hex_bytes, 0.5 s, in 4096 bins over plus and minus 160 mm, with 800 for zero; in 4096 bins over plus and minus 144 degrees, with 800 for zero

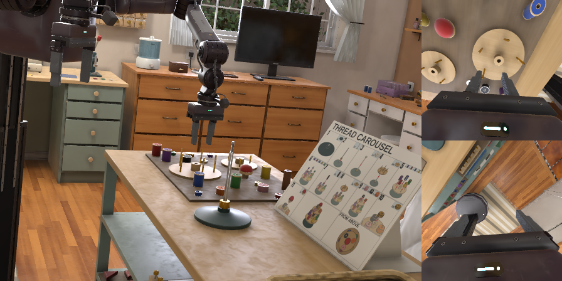R -286 202 1349, -1 100 0, -33 0 -95, 110. L 25 432 1912, -2 100 3, -85 0 -52, 45. Base. Camera 542, 3 22 98, 99 -13 0

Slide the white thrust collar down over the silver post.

8008008008008008000006826C48097BB764629977800800800
